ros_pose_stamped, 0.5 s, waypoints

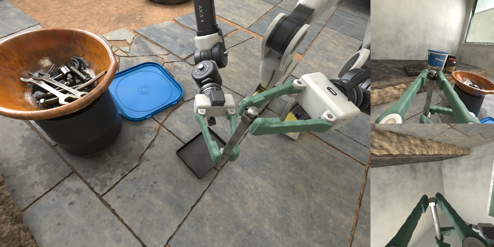R 589 -51 379, 72 69 4, -69 72 -1, 21. L 581 -45 520, 83 -55 3, -55 -84 -2, 23. Camera 792 -37 747, -47 -29 -83, -62 78 8
right_pose: {position: {x: 0.5886, y: -0.0513, z: 0.3789}, orientation: {x: -0.262, y: 0.642, z: 0.263, w: 0.671}}
right_gripper: {position: 0.0206}
left_pose: {position: {x: 0.5806, y: -0.0452, z: 0.5201}, orientation: {x: 0.666, y: -0.205, z: 0.689, w: 0.201}}
left_gripper: {position: 0.0226}

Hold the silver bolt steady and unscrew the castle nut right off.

right_pose: {position: {x: 0.5879, y: -0.0517, z: 0.3788}, orientation: {x: -0.263, y: 0.641, z: 0.262, w: 0.672}}
right_gripper: {position: 0.0000}
left_pose: {position: {x: 0.5810, y: -0.0449, z: 0.5209}, orientation: {x: 0.664, y: -0.208, z: 0.690, w: 0.197}}
left_gripper: {position: 0.0000}
